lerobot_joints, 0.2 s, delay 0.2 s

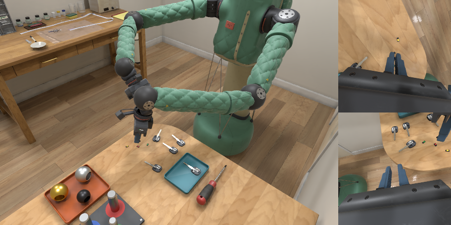R joints 84 28 -90 79 -59 56 -56, 908 45 74, -5 71 -71, 100 7 0, 18. L joints 68 16 -47 58 53 -94 -13, 1061 141 48, 17 -13 -98, -66 -76 -2, 5. Torso joints 565. Camera 1428 660 726, -55 -52 -65, -70 71 3
{"right_j1.pos": 84.2, "right_j2.pos": 28.0, "right_j3.pos": -89.7, "right_j4.pos": 78.6, "right_j5.pos": -59.2, "right_j6.pos": 56.0, "right_j7.pos": -55.6, "right_grip.pos": 16, "left_j1.pos": 68.4, "left_j2.pos": 16.3, "left_j3.pos": -47.1, "left_j4.pos": 57.8, "left_j5.pos": 53.3, "left_j6.pos": -93.6, "left_j7.pos": -13.1, "left_grip.pos": 5, "t1.pos": 564.7}

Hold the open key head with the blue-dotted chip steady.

{"right_j1.pos": 84.0, "right_j2.pos": 17.9, "right_j3.pos": -90.3, "right_j4.pos": 68.1, "right_j5.pos": -58.7, "right_j6.pos": 55.6, "right_j7.pos": -56.6, "right_grip.pos": 16, "left_j1.pos": 67.0, "left_j2.pos": 23.9, "left_j3.pos": -46.5, "left_j4.pos": 61.4, "left_j5.pos": 64.2, "left_j6.pos": -97.2, "left_j7.pos": -48.4, "left_grip.pos": 5, "t1.pos": 564.1}
